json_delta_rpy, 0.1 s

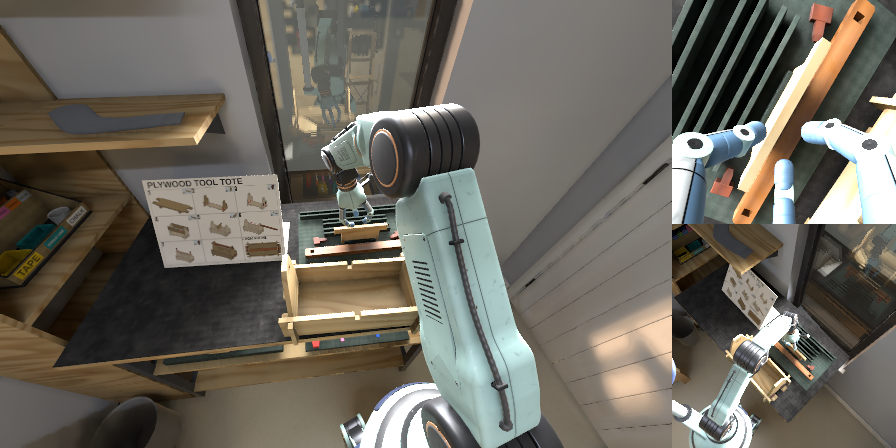R 545 -94 138, -6 -25 -97, -97 24 0, 35, tips 0 -26 146, 22 13 146, -22 13 146. Base. Camera 45 181 696, 65 -25 -72, -37 -93 0

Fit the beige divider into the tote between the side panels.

{"arm": {"position": {"x": -0.2, "y": -3.1, "z": -12.1}}}
